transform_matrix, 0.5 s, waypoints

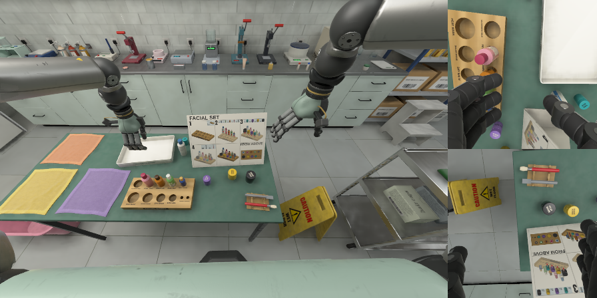R 499 -260 384, 0 0 -100, 0 100 0, 126, tips 0 -75 145, 23 74 147, 0 74 147, -23 74 147. L 596 357 251, -2 1 -100, 100 1 -2, 48, tips 0 34 145, 23 -32 147, 0 -32 147, -23 -32 146. Base. Camera 134 -2 744, 64 -2 -77, -2 -100 0
right matrix: -1.000 0.000 -0.004 0.499 0.000 1.000 0.000 -0.260 0.004 0.000 -1.000 0.384; gripper: 0.126; thumb: 0.000 -0.075 0.145; index: 0.023 0.074 0.147; middle: 0.000 0.074 0.147; ring: -0.023 0.074 0.147
left matrix: -0.005 1.000 -0.021 0.596 1.000 0.005 0.015 0.357 0.015 -0.021 -1.000 0.251; gripper: 0.048; thumb: 0.000 0.034 0.145; index: 0.023 -0.032 0.147; middle: 0.000 -0.032 0.147; ring: -0.023 -0.032 0.146
base: 0.000 0.000 0.000

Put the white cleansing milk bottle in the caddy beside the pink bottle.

right matrix: -1.000 0.000 -0.003 0.497 0.000 1.000 0.000 -0.260 0.003 0.000 -1.000 0.384
left matrix: -0.005 1.000 -0.019 0.596 1.000 0.005 0.014 0.356 0.015 -0.019 -1.000 0.252; thumb: 0.000 0.034 0.144; index: 0.023 -0.032 0.146
base: 0.086 -0.014 -0.001
